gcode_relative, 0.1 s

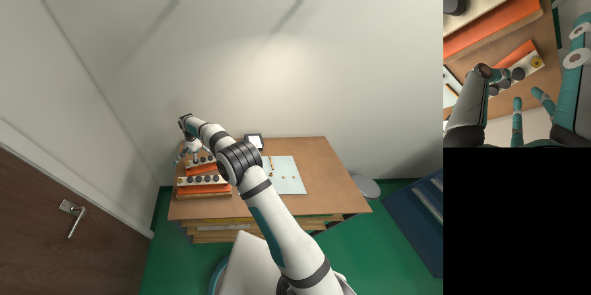R 474 582 1002, 0 0 -100, 78 63 0, 55, tips 0 -33 147, 113 -37 129, 21 30 147, -21 30 147, -111 -36 131. Base. Camera 14 221 1738, 60 25 -76, 39 -92 0

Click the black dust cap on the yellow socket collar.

G91 G1 X-6.5 Y-9.2 Z15.3 A0.0 B0.0 C0.0 S60.5
